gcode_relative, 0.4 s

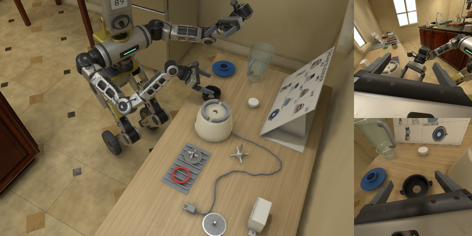R 531 171 93, 54 67 -50, 78 -63 0, 110. L 463 261 294, 7 -99 -12, -92 -1 -39, 110. Base. Camera 1195 -592 1047, -49 41 -77, 65 76 -1

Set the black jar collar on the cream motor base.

T1 G91 G1 X0.0 Y1.9 Z0.3
